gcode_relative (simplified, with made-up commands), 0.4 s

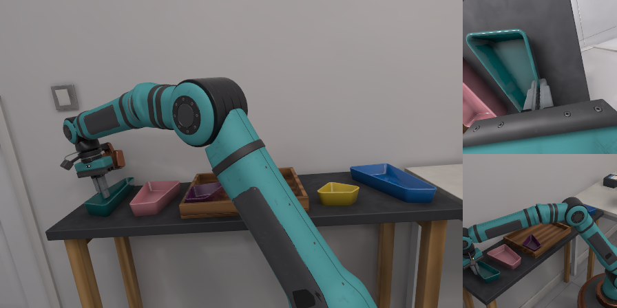R 567 674 30, -2 -13 -99, 19 97 -13, 4. Camera -272 198 348, 97 5 -25, 3 -100 -9

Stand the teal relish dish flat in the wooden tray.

G91 G1 X-0.9 Y-3.8 Z53.7 A0.0 B0.1 C-0.5 S0.0
